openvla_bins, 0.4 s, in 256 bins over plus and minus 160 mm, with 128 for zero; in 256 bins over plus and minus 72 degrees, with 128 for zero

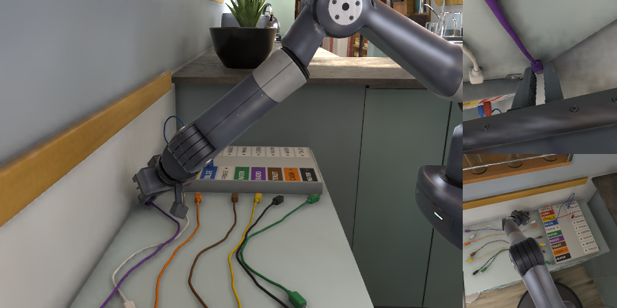R -176 90 960, -49 45 75, -76 19 -62, 13. Base. Camera 383, 0 -96 -29

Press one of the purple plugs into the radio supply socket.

133 101 121 121 135 137 0 128 128 128
